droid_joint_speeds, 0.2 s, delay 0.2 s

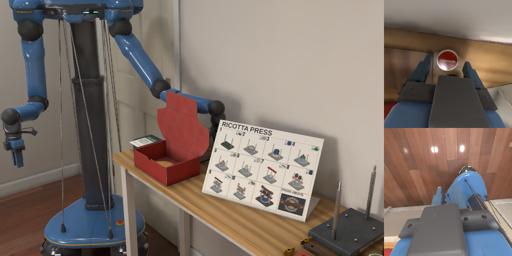R joints 5 -1 105 0 -103 45, 426 -243 19, 0 1 -100, -77 -64 0, 26. L joints 51 37 52 -13 -86 73, 410 696 45, -13 19 -97, 84 54 0, 80. Torso joints 704. Base. Camera 2238 450 841, -94 5 -35, 5 100 -1

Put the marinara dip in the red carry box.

[0.00, 0.00, 0.00, 0.00, 0.00, 0.00, 0.73, 0.01, 0.03, -0.15, 0.00, 0.12, 0.02, 0.15, 0.000, 0.000, 0.000, 0.00]
